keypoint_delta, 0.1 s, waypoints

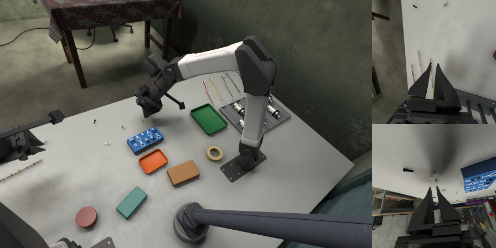R -57 608 525, -56 81 -18, 34 2 -94, 13. L -300 497 279, -4 93 37, 44 35 -83, 13. Camera 1440, 13 77 63, 99 -16 0

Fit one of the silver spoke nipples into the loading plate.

R499509497504503496505502497 L500500501502500499502500499
